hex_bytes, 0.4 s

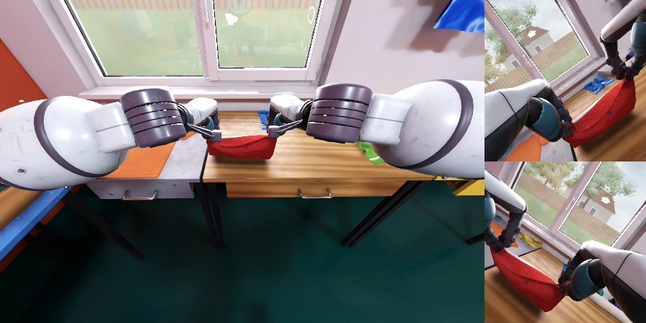R 99 270 446, -9 90 43, -15 -44 89, 0, tips 21 48 154, 31 64 155, 6 62 154. L -93 279 447, 7 90 43, -15 44 -89, 0, tips 22 -44 154, 30 -63 155, 5 -61 155. Base. Head 0 42. Camera 1221, 0 67 74, 100 0 0

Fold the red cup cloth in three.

80593759892D802805FFF8008008008008008008008008007DB6D659F6D7803802FFF800800800800800800800800800800800800800800
